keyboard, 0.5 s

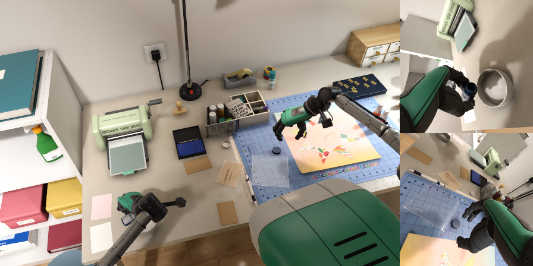R 256 953 783, 1 100 0, -100 1 9, 43, tips 14 18 124, 24 76 125, 6 75 125, -10 41 63, -22 40 57. L -287 983 503, -40 90 -17, 41 0 -91, 23, tips 15 -28 124, 24 -66 126, 6 -66 125, -10 -43 56, -22 -42 50. Camera 1052, -5 76 65, 100 7 0

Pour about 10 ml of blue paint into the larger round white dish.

R> d74 r48 s16 e1 x1 ring 0 -1 2 little 0 0 1 L> d1 f3 k3 j6 x15
